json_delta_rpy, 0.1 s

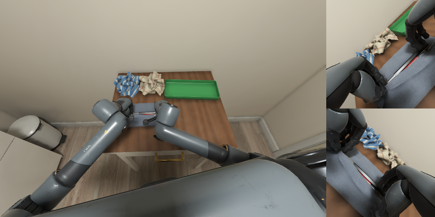R 468 -76 838, 3 0 -100, 100 -2 3, 44, tips 17 16 123, 26 77 125, 6 77 125, -15 77 121. L 512 77 846, 3 0 -100, -93 35 -3, 0, tips 17 -41 122, 24 -56 125, 6 -54 123, -13 -50 121. Base. Head -13 56. Camera 119 -16 1438, 54 -12 -83, -22 -98 0

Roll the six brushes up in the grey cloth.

{"right": {"position": {"x": -0.1, "y": -0.2, "z": -1.0}}}
